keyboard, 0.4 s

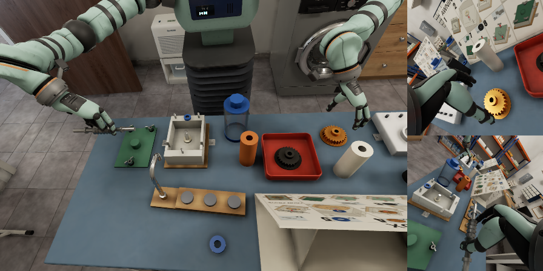R -289 388 330, 0 100 0, 93 0 -37, 31, tips 13 10 105, 12 69 105, 5 38 53. L 356 509 417, 0 100 -1, -56 0 83, 75, tips 13 5 105, 18 -83 105, 3 -83 105. Base. Camera 601, -8 80 60, 99 10 0

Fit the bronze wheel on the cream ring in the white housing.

R> x15 L> d4 f31 s4 x1
